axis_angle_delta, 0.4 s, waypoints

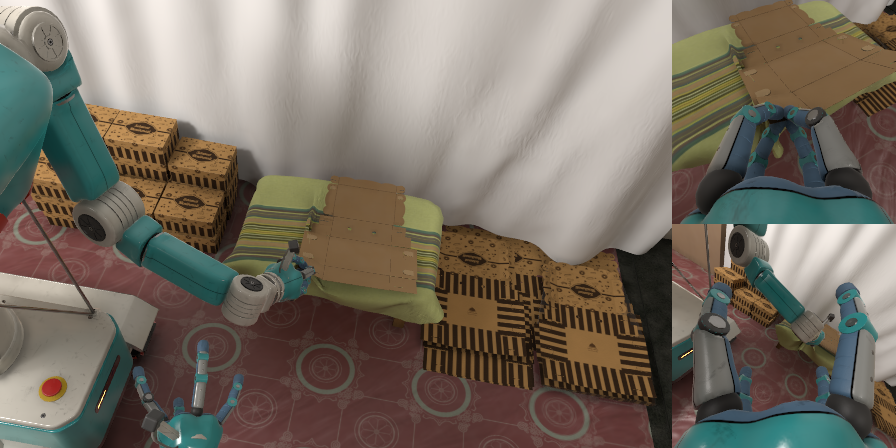R 457 -70 445, -31 94 -15, 90 25 -35, 126, tips 0 -73 123, 72 0 123, 0 72 123, -72 0 123. L 569 274 257, 38 75 -55, 81 1 58, 0, tips 0 8 124, 9 0 122, 0 -6 121, -9 0 125. Camera 661 -401 1263, -4 63 -78, 99 15 7

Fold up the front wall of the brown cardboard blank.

right position: 0.0 0.0 0.1; rotation: -0.09 -0.99 -0.06 0.1
left position: 0.0 -0.2 0.0; rotation: 0.04 0.87 -0.49 2.2; gripper: 0.0; thumb: 0.0 -0.4 -0.2; index: -0.6 0.0 -0.3; middle: 0.0 0.7 -0.4; ring: 0.2 0.0 -0.1
